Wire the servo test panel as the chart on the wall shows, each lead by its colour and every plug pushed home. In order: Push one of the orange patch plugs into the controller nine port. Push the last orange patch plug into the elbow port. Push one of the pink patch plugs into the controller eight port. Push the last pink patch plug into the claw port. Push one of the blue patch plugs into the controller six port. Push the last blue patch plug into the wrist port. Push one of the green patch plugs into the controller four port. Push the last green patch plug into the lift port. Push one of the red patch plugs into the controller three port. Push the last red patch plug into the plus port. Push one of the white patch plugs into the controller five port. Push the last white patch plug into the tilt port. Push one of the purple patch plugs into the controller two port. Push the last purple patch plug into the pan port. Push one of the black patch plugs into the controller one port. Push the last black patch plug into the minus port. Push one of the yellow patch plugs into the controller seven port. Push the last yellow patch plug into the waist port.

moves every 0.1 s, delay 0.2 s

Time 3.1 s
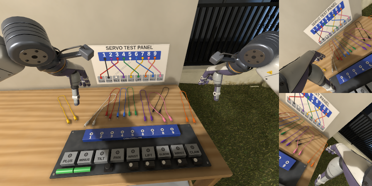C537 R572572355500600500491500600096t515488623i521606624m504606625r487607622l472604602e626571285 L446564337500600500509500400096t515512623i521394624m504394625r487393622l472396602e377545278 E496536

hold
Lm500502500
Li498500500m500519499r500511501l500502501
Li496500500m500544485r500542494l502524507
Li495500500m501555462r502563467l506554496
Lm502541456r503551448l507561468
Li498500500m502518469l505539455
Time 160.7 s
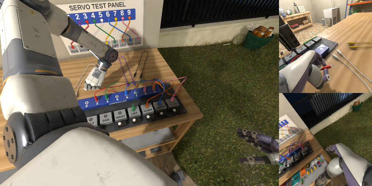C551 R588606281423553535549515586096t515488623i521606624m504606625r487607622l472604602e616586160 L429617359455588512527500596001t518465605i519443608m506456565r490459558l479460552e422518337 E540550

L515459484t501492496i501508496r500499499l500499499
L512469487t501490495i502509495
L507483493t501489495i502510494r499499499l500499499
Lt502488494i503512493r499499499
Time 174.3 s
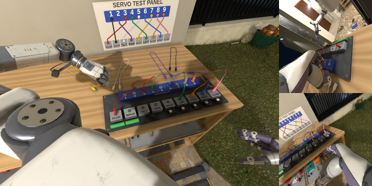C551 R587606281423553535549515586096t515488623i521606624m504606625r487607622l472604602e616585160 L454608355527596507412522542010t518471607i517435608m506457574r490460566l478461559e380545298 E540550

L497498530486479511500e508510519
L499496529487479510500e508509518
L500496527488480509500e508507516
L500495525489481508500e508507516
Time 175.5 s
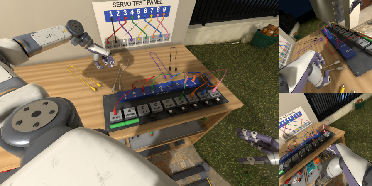C551 R587606281423553535549515586096t515488623i521606624m504606625r487607622l472604602e616585160 L452603379507597476403501476010t518471607i517435608m506457574r490460566l478461559e389551315 E540550

hold
hold
L503504489498501500500
L508510479495503500500e496502496
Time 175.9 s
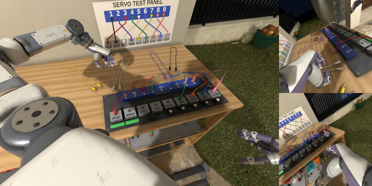C551 R587606281423553535549515586096t515488623i521606624m504606625r487607622l472604602e616585160 L452603379507597476403500475010t518471607i517435608m506457574r490460566l478461559e389551315 E540550

L513520476492504499500e500503501
L518530479490505498500e506503510
L521540485489505498500
L522544493490505498500
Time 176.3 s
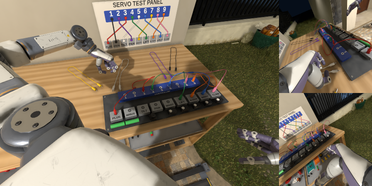C551 R587606281423553535549515586096t515488623i521606624m504606625r487607622l472604602e616585160 L459613369506593463402500482010t518471607i517435608m506457574r490460566l479461559e389552316 E540550

L519540499492504499500
L516533502495502499500
L515524502
L515516502500500500500
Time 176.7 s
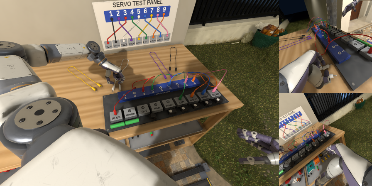C551 R587606281423553535549515586096t515488623i521606624m504606625r487607622l472604602e616585160 L465627368506589454401500486010t518471607i517435608m506457574r490460566l479461559e397555327 E540550

L516509502
L516505502
L515505502t498500500
L513505502t497500500
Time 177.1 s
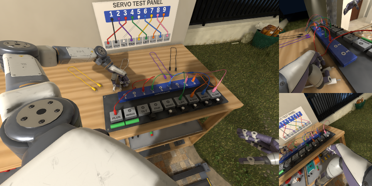C551 R587606281423553535549515586096t515488623i521606624m504606625r487607622l472604602e616586160 L472631369506589454401499486010t520471607i517435608m506457574r490460566l479461559e402557331 E540550

L507505502
L502504501
L498504499
L495505499
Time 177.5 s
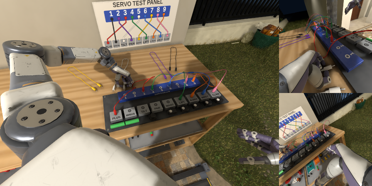C551 R587606281423553535549515586096t515488623i521606624m504606625r487607622l472604602e616586160 L476633370506589454401500486010t517471606i518435608m506457574r490460566l479461559e404558333 E540550

hold
Lt500501501
hold
hold
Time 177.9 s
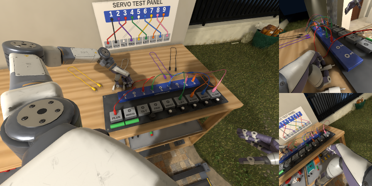C551 R587606281423553535549515586096t515488623i521606624m504606625r487607622l472604602e616585160 L475633370507589454401500486009t518469606i518435607m506456574r490460566l479461559e403558333 E540550

Lt500497501i501505501
Lt500496501
hold
Li500505500
Li500505500
Lt499502500i500505500
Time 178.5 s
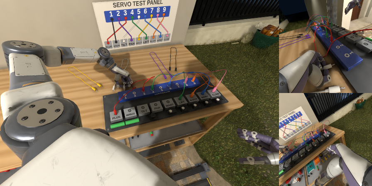C551 R587606281423553535549515586096t515488623i521606624m504606625r487607622l472604602e616586160 L475633370507589454401500486004t518466606i519439608m506456574r490460566l479461559e404558333 E540550

Lt499498498i500503498r500500499l500500499
Lt500492496i501507496m500500497r500500497l501500498
Lt501487494i502510494l501500497
Lm500500497r500500497
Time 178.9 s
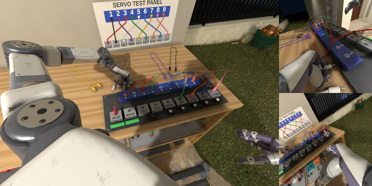C551 R587606281423553535549515586096t515488623i521606624m504606625r487607622l472604602e616586160 L475633370507589454401500486002t518467605i519443607m506456574r490460565l478461559e403558333 E540550

L498501500t501488495i502511495m500500497r500500497l501499497
L498497499m500500497
L499490499500501500500t501488494i502512494m500500497r500500497l500499498
L500482500502502499500t501489495i502511495m500500497r500499497l500500498
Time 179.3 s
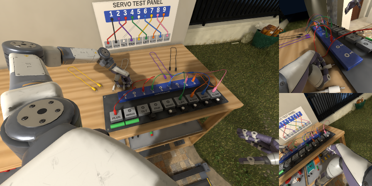C551 R587606281423553535549515586096t515488623i521606624m504606625r487607622l472604602e616585160 L475633369506589454401500486000t518465605i519443607m506456569r490460561l479461555e403557332 E540550

L501477500505505496500t500493497i501507497m500500497l500500498
L503476499509509493500t500495498i501505498m500500497r500499498l500499498
L506476499513512490500m500500497r500499498l500499498
L508475498516514489500m500499498
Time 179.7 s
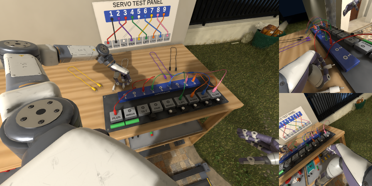C551 R587606281423553535549515586096t515488623i521606624m504606625r487607622l472604602e616585160 L475626369507591458400504491000t518465606i518443608m506456566r490459558l479460553e401556330 E540550

L511474497517515488500r500499499l500499499
L513474497517516488500
L515476497517516488500
L516477497517515488500r499499499
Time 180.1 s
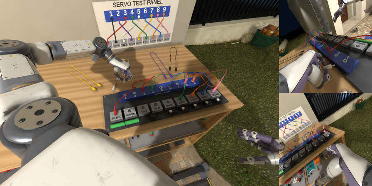C551 R587606281423553535549515586096t515488623i521606624m504606625r487607622l472604602e616585160 L479616369516596478403519515001t518465606i519443608m506455563r490458556l478459551e398554327 E540550

L516479497515514488500t501493497i501507496
L514482497513513490500t501495498i501506497
L510488498509509493500
hold
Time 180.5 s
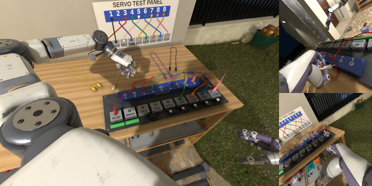C551 R587606281423553535549515586096t515488623i521606624m504606625r487607622l472604602e616585160 L486606369529596497413528540001t518465606i519443608m506455563r490457556l478458551e397554326 E540550

L501499500501501499500
hold
hold
L511494498505504496500
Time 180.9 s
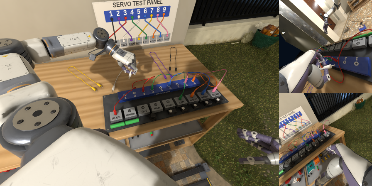C551 R587606281423553535549515586096t515488623i521606624m504606625r487607622l472604602e616585160 L488604369533594501417528547001t518465606i519443608m506455563r490457556l478458551e397553326 E540550

L524488496511510491500
L534486494516514488500
L540488494518515487500t501494497
L543492493519516486500
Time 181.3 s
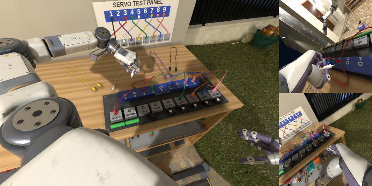C551 R587606281423553535549515586096t515488623i521606624m504606625r487607622l472604602e616585160 L495601368541591507424529558001t518465606i519443608m506455563r490457556l478458551e399554329 E540550

L543496494519517485500t501493497i500507496e520501518
L543500494519517485500t501494497e522502518
L543504494519516485500i501506496e524504518
L538513494518516486500i501505497
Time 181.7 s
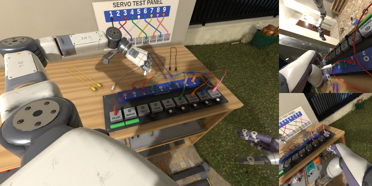C551 R587606281423553535549515586096t515488623i521606624m504606625r487607622l472604602e616586160 L513598366561577519446523581001t518465606i518443608m506455563r490457556l478458551e407555336 E540550

L532520495517515487500
L522528497512511490500
L513531498508507494500t500495498
L505529499504503497500
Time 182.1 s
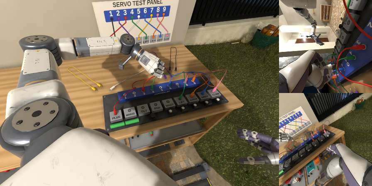C551 R587605281423553535549515586096t515488623i521606624m504606625r487607622l472604602e616585160 L529602364578559521469508595001t519465606i518443608m506455563r490457556l478458551e417559342 E540550

L501523500
L500514500
L500507500t500494497i501507497
L500503500
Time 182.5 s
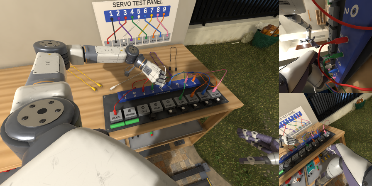C551 R587605281423553535549515586096t515488623i521606624m504606625r487607622l472604602e616585160 L532613364581554520473505596001t518465606i518443608m506455563r490457556l478458551e419563343 E540550

hold
L500501500
hold
hold
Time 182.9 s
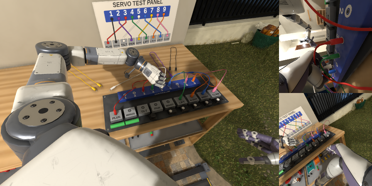C551 R587605281423553535549515586096t515488623i521606624m504606625r487607622l472604602e616585160 L532614364581555520473505596001t518465606i518443608m506455563r490457556l478458551e419563343 E540550

hold
L499503500502500500500
L499506500
L499507500
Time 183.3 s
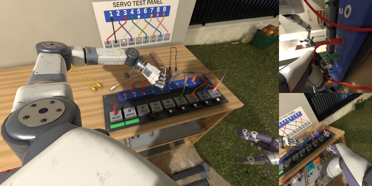C551 R587605281423553535549515586096t515488623i521606624m504606625r487607622l472604602e616585160 L532615364581555521473505596001t518465606i518443608m506455563r490457556l478458551e419563343 E540550

L500505500501500500500
L499503500
L498502499
L498502500t500493497
